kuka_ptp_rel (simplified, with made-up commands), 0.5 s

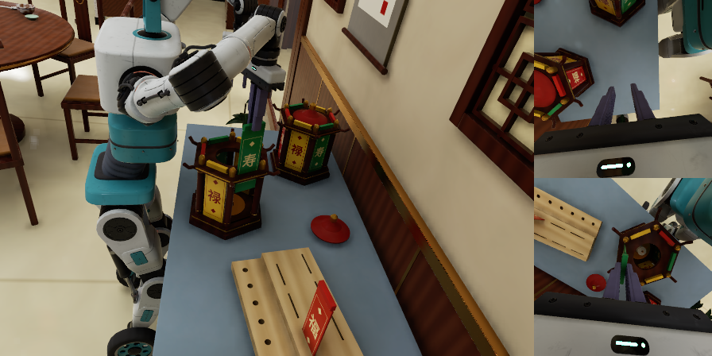R joints 148 55 -115 119 -51 97 37, 326 -243 378, 0 0 -100, -37 93 0, 11. L joints 142 38 -118 118 -51 80 149, 350 150 328, 0 0 -100, -99 13 0, 35. Torso joints 384. Base. Camera 98 -1100 834, 26 78 -57, 97 -22 15

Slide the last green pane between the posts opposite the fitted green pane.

R: PTP_REL {A1 -8.18, A2 2.82, A3 -6.47, A4 10.47, A5 -12.50, A6 -11.77, A7 4.37}
R: GRIP(0.3)
L: PTP_REL {A1 -0.01, A2 0.01, A3 -0.02, A4 0.06, A5 -0.04, A6 -0.05, A7 0.04}
